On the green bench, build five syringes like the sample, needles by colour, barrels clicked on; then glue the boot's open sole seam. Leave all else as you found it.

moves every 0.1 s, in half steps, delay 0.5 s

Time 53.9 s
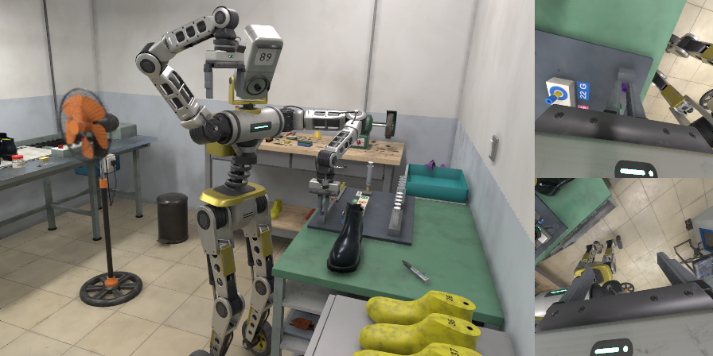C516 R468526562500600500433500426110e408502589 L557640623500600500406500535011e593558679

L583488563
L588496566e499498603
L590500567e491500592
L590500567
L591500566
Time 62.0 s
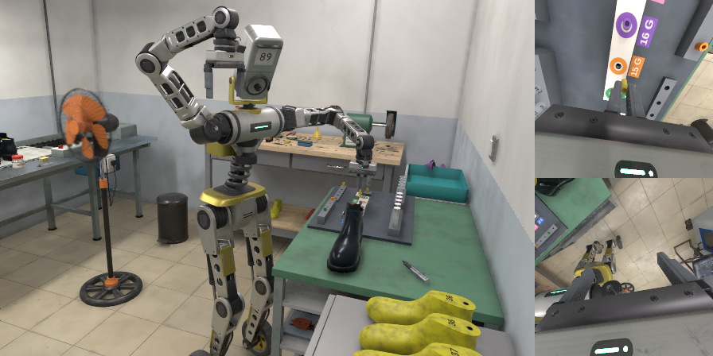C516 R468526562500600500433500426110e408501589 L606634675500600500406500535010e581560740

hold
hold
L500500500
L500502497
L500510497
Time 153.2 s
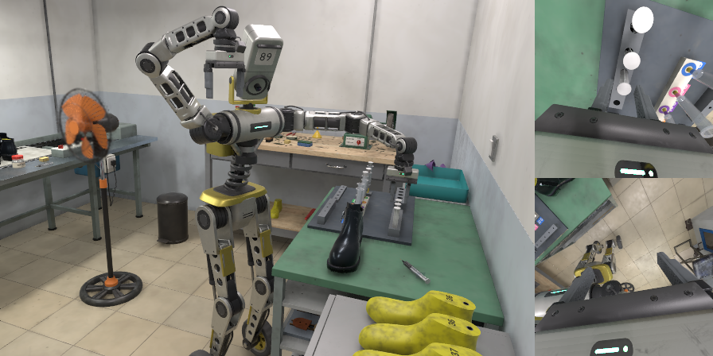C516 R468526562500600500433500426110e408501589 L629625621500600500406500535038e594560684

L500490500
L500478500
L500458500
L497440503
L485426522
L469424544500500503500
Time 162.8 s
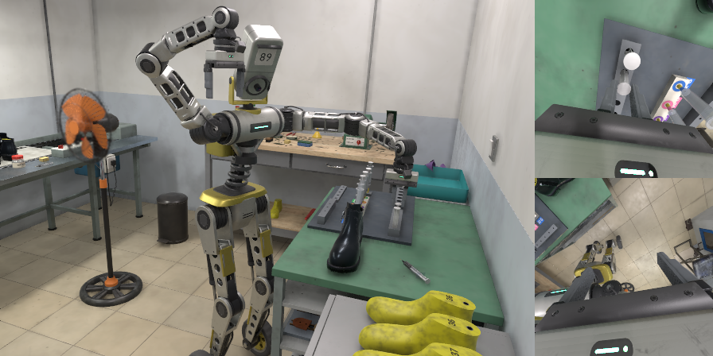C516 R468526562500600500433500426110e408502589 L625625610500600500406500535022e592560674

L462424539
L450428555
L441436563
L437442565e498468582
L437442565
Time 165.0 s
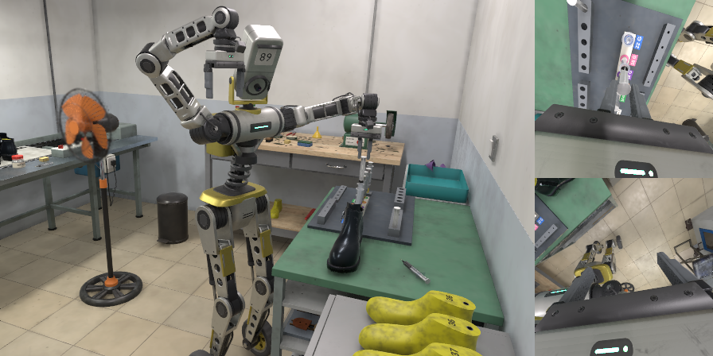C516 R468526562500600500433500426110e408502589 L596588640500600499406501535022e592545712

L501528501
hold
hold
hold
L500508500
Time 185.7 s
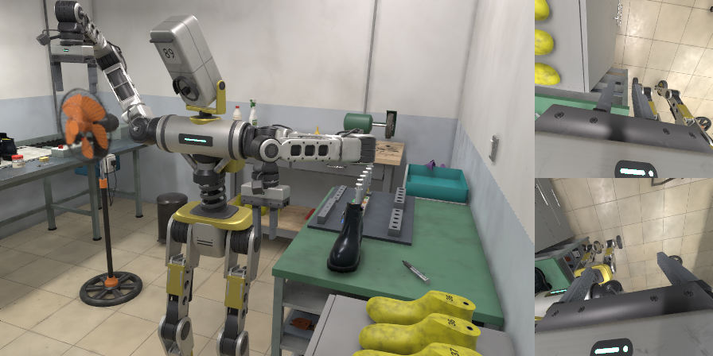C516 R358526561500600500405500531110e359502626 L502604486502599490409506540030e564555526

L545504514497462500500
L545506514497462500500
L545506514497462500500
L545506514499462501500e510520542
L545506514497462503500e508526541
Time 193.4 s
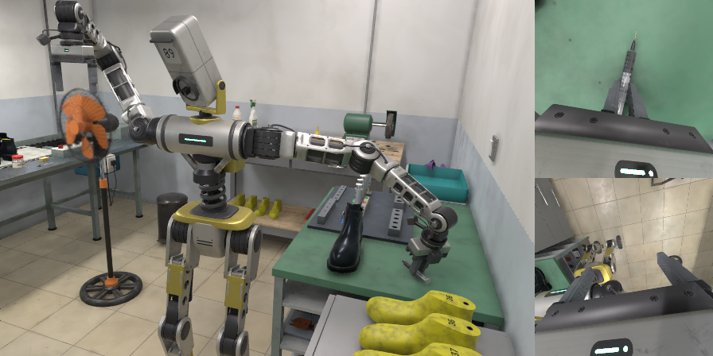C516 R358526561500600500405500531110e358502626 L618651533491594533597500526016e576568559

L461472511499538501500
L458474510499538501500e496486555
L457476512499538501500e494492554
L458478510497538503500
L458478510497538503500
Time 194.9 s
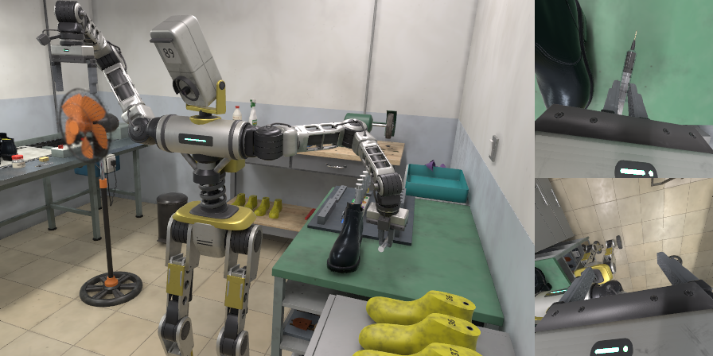C516 R358526561500600500405500531110e358501626 L593630540515595526585501447016e572555593

hold
L503500497
hold
hold
hold
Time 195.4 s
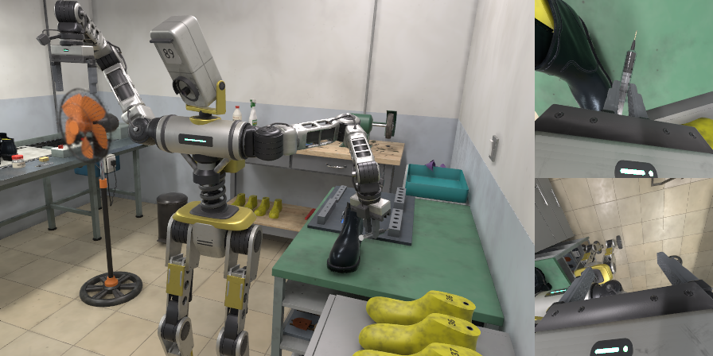C516 R358526561500600500405500531110e359502626 L584625541522596518564500423016e568552600

L500500497 B499500501
L499500493 B498500502
R501500499 L496500490500502500500 B497500503
R502500496500498500500 L495500488 B496500505
R503500495 L494500484 B495500507
R502500496 L494500478500502500500 B493500508
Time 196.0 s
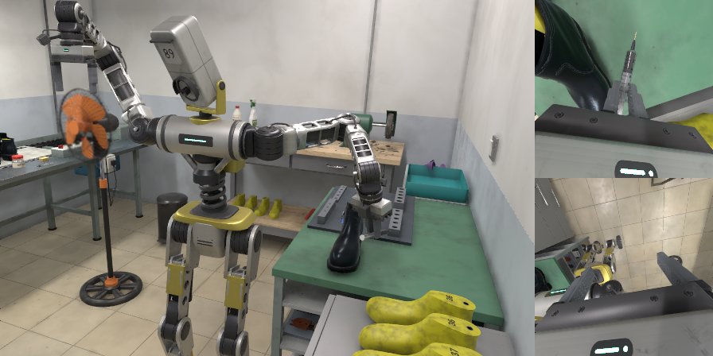C516 R358526561500600500405500531110e359502626 L585625540522596517561500421016e568552600

R502500496 L492500473e511510482 B492500509
R502500496500498500500 L488500468500504500500 B491500510
L486500464 B491500511
R502500496 L485500460500504500500 B490500513
R502500496 L485500457499504501500 B489500514
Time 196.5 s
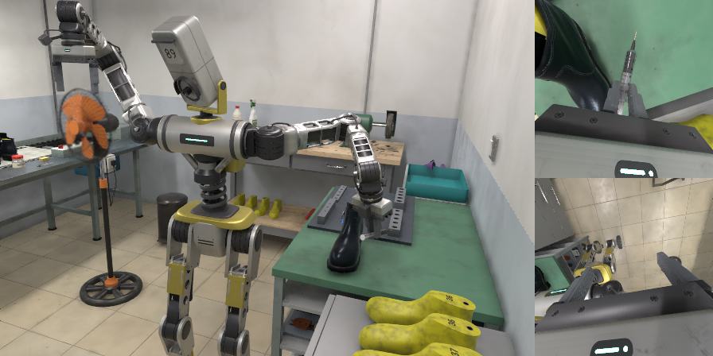C516 R360526560500600500404500528110e359501626 L585625541522596517562500421016e570552601

R503500497500498500500 L484500452499506501500 B487500515
R501500499 L480500448500506500500 B486500516
R500500497 L480500445499506499500e516516448 B486499517
L480500442500506500500 B486499517
R500500497 L478500436500506500500 B485500518
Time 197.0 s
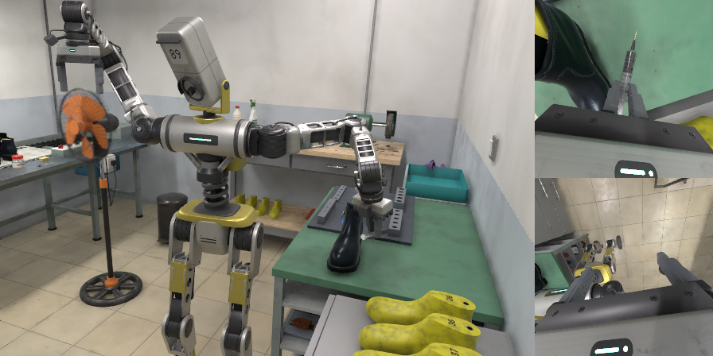C516 R363526560500600500403500524110e359501626 L586625542522596518562500422016e575554602

R503500497 L477500435500508500500 B484500519
L479500435500508500500 B484500520
R501500499500498500500 L478500434500508500500 B484500520
L475500431499508499500 B483500520
L473500428499508499500 B483499520
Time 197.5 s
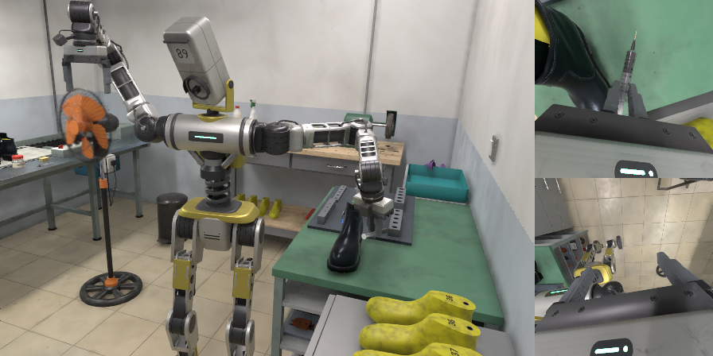C516 R368526561500600500401500517110e359500627 L586625543521596517563500422016e581557603

L473500428500508500500 B483499520
L473500428500508500500 B483500521
R501500499 L476500428500508500500 B483500521
L477500429499508501500 B483500520
R500500500 L474500429499508501500 B483500520
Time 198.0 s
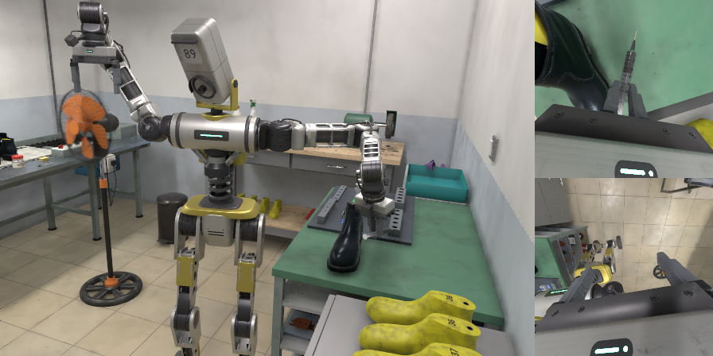C516 R374526563500600500400500509110e360500627 L587625543521596518563500422016e586559603

L473500431499508499500 B484500520
L475500431499508499500 B484499519
R499500501 L474500432500508500500 B485499518
R497500503 L474498435500508500500e482502435 B485500518
L478498436500508500500 B486500517
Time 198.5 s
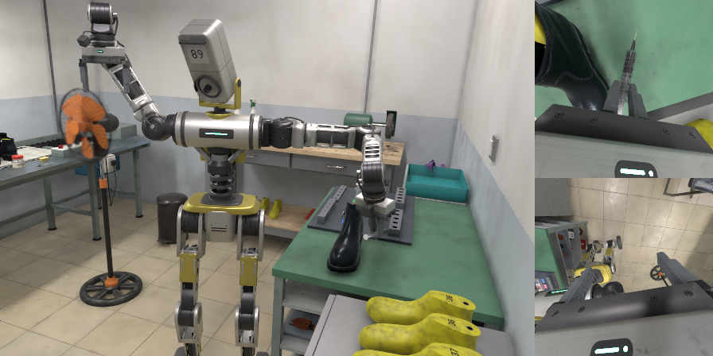C516 R379526566500600500400500501110e361500629 L587625542521596518563500423016e588562603

R500500500500502500500 L481500439499508499500 B486500516
R499500501 L478502442499508499500 B487500516
R497500503 L477500445500508500500 B488500515
R497500503 L480500451500506500500 B489500513
R497500503 L480500454500506500500 B490500512
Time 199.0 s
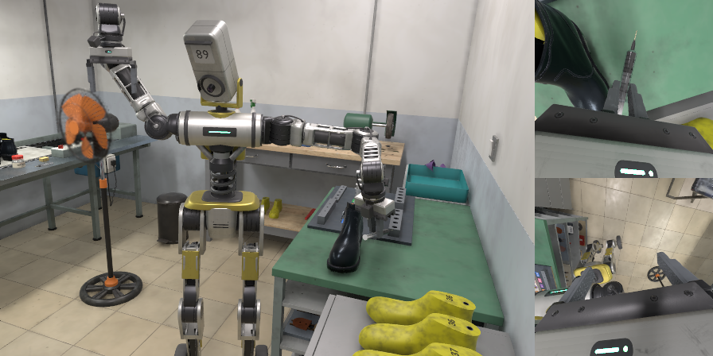C516 R384526569500600500400500494110e361500631 L587625541521596518563500423016e586564603

R497500503500502500500 L480498456499506501500 B491500511
R497500503 L484498461 B492500510
R497500503 L485500465499504499500 B493500508
R497500503 L486500470 B494500507
R496500501500502500500 L487500474500504500500 B495500506
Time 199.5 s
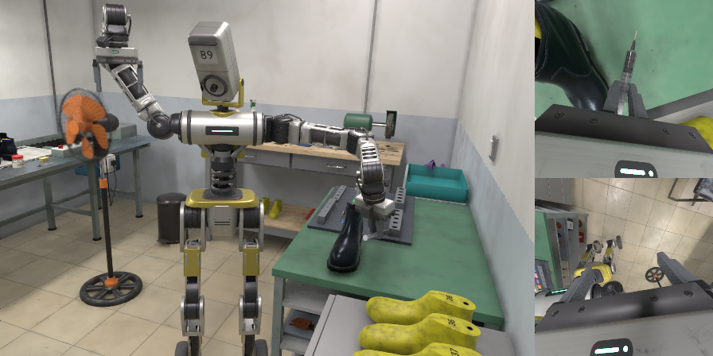C516 R387526572500600500401500489110e361501632 L587625540522596517562500422016e582565602

R496500501 L490500480500504500500 B497500504
R497500503 L492500485 B498500502
R496502504 L493500490500502500500
R496500504500502500500 L495500494
L496500496
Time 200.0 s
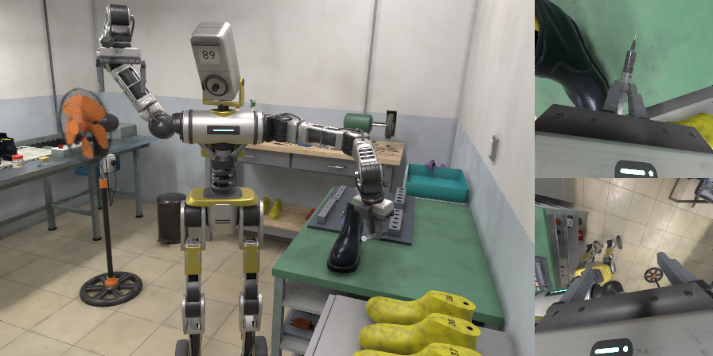C516 R388526574500600500401500486110e360501634 L586625539522596517562500421016e577566601

R500500500
hold
hold
hold
L500500500
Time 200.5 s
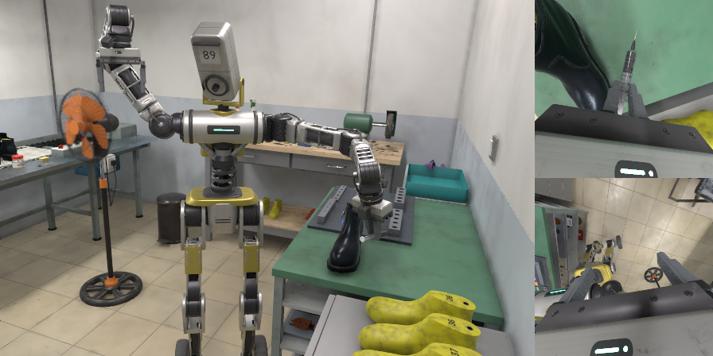C516 R388526576500600500401500487110e359502635 L584625537522596516561500420016e575566600

R499502499499498501500
R497504497497496503500
R496506496497494503500e489508494
R495508494496492504500e484512491
R493512490493490507500e481514490
R492514488490488507500e479518492
R492514485488486508500e477522489
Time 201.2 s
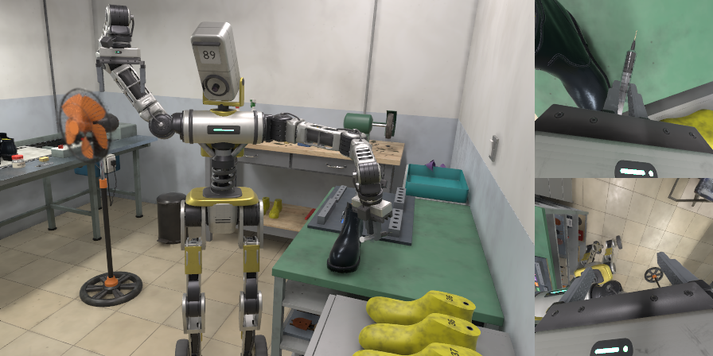C516 R387527576500600500401500487110e359502635 L584625537522596516561500420016e575566600

R490514482485486508500e472524487
R490512480481484509500e470528487
R490510477480482510500e468534486
R490510474475480511500e468538483
R490506471471480510500e466544483
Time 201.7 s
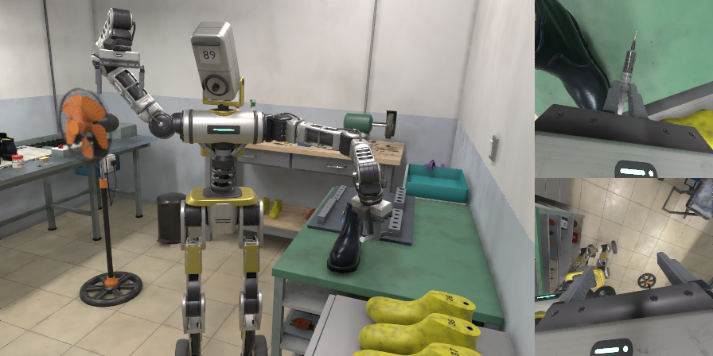C516 R386529574495600494402494479110e355505633 L584625537522596516561500420016e575566600

R490500471465480509500e463550482
R492494470461480511500e464554481
R493488468457482509500e466558480
R492480470453484507500e466564480
R489470472447486507500e469570480
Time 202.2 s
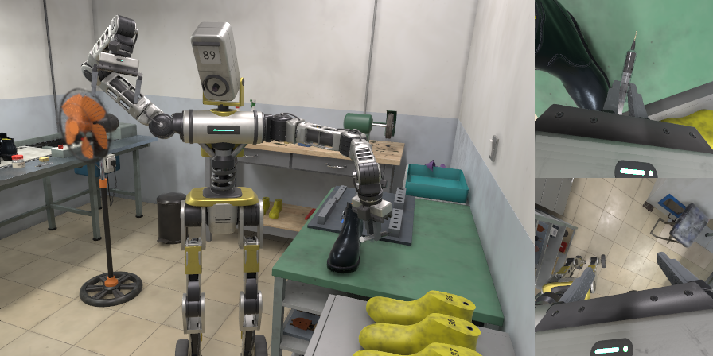C516 R383532568489596475408480466110e347513629 L584625537522596516561500420016e575566600

R486458478442488507500e471576480
R481450488437492505500e475582482
R473442500433498503500e480586486
R464434514431504500500e485590484
R455434527431510498500
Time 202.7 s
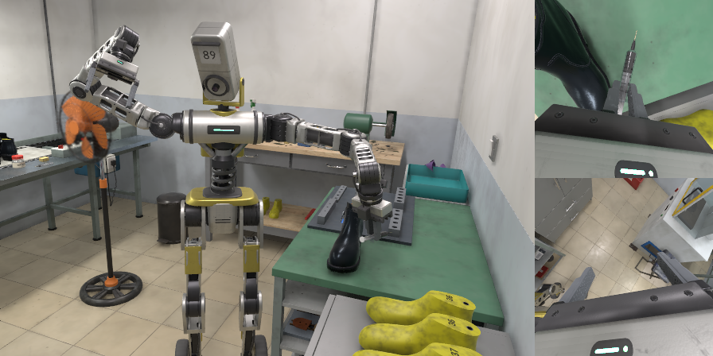C516 R381530560488578439417458462110e337529624 L584625537522596516561500420016e575566600

R459460520443508484500
R495508483475490463500
R534552445507472451500
R559570434524464446500e510540478
R570572440530464444500e510538472
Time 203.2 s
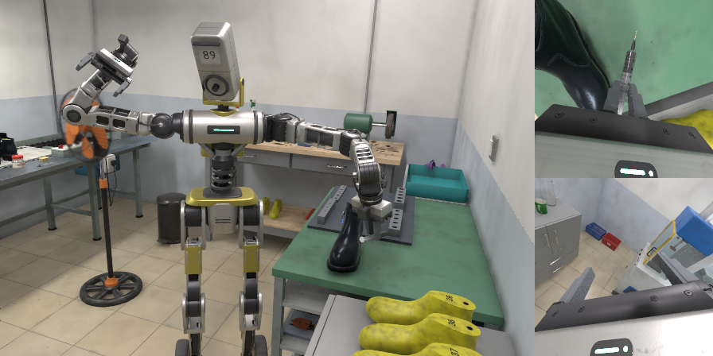C516 R375516558489529405421439490110e331551619 L584625537522596516561500420016e575566600

R578568449533464441500e511536471
R586566458536462438500e516536470
R594562467537462440500e519536467
R598556474541464441500e519534464
R601550484544466441500e522530464
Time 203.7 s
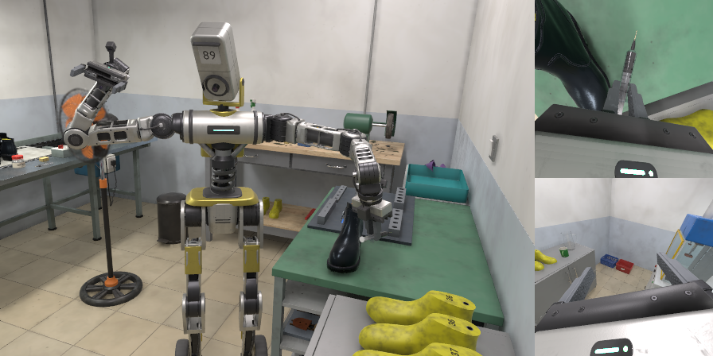C516 R376520551506515401406468489110e332570614 L584625537522596516561500420016e575566600

R604544493548468443500e525528459
R605538500553468445500e526526458
R606534507555468448500e526522460
R606528513556468452500e529520461
R602524518558470456500e531518459
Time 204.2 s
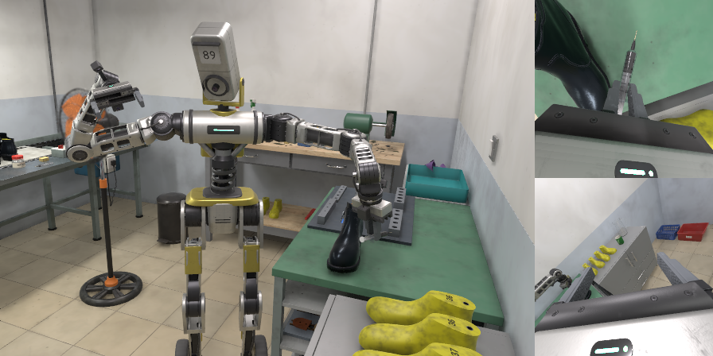C516 R400537540551530419415531458110e336579606 L584625537522596516561500420016e575566600

R598522522562472461500e532514461
R596522526564472467500e532510461
R593518529564474469500e535508461
R588518532564476475500e532506463
R582520531563478481500e535502464
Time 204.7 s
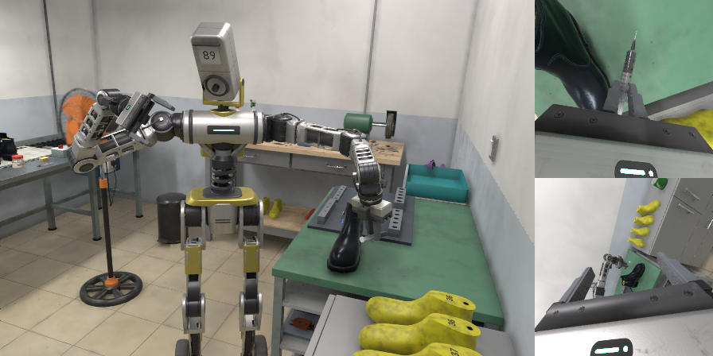C516 R429547541585526454457584468110e343586595 L584625537522596516561500420016e575566600

R579522531563478486500e533498465
R575522532561480491500e532496466
R570524534560482495500e533494468
R566526532557484497500e530494470
R562528530554486503500e528490472
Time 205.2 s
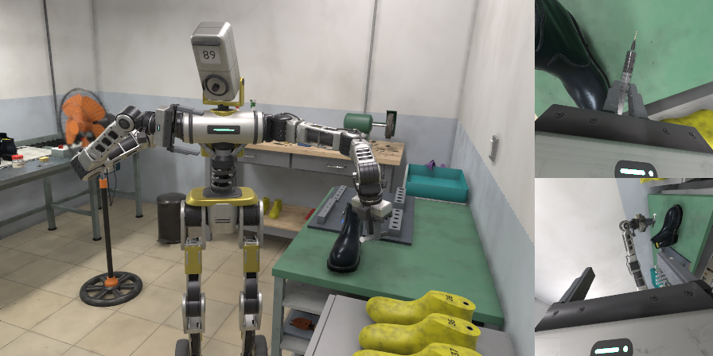C516 R455552548599513489489598517110e352589584 L584625537522596516561500420016e575566600

R556532530551488506500e528490475
R552532528549490507500e525490477
R547534525546492510500e527490479
R543536524542494511500e525490480
R538538522538496512500e522488483
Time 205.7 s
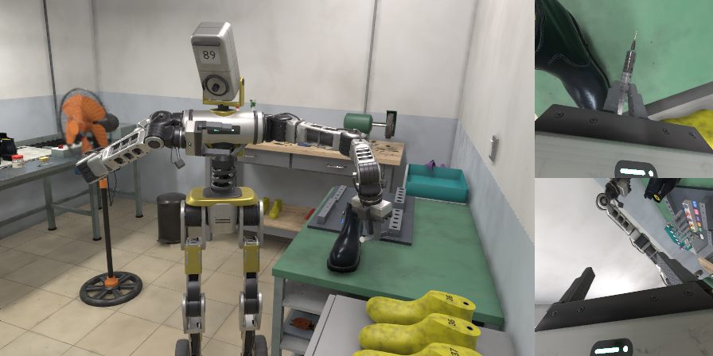C516 R475558556599504512489574566110e361588575 L584625537522596516561500420016e575566600

R534536520535496512500e522488483
R530534519532496512500e519488485
R527534516529498511500e518490487
R522532513525500513500e515490489
R519530512521500511500e515490489
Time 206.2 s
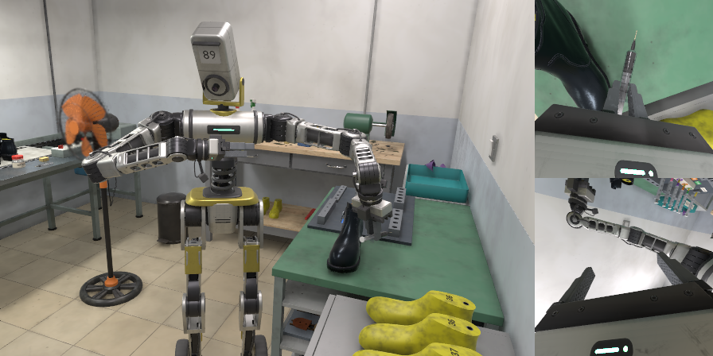C516 R489567564597503523478537590110e368585568 L584625537522596516561500420016e575566600

R515526511518500508500e512490492
R512524508515500508500
R508518506512500508500
R507514505508500506500
R505508503505500503500
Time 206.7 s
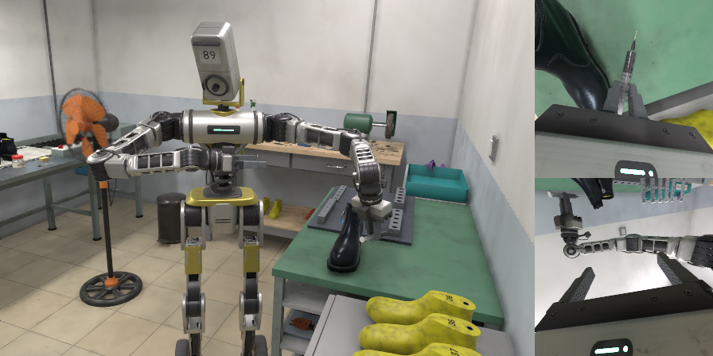C516 R497577568596506527473506596110e373583565 L584625537522596516561500420016e575566600

R501504501
hold
hold
R500500500
hold
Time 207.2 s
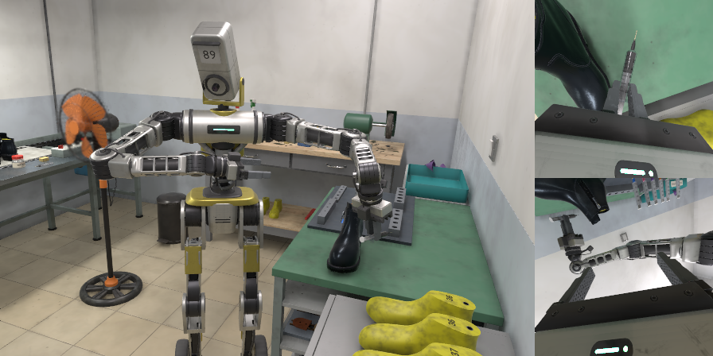C516 R500583570596509528473491596110e376581563 L584625537522596516561500420016e575566600

R503506500500500500460
R505520503500500500460
R511542503500500500460
R518570505500500500460
R525590507500500500460
R529600509500500500462
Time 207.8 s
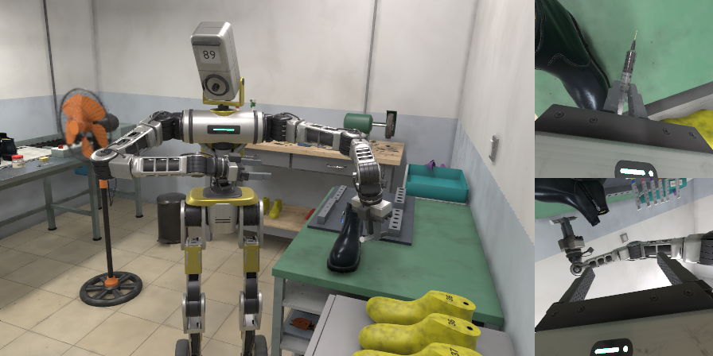C516 R500583571596509528473490596110e376581563 L584625537522596516561500420016e575566600

R529604509
R528604510
R526602509
R528600507500502503500
R524590506
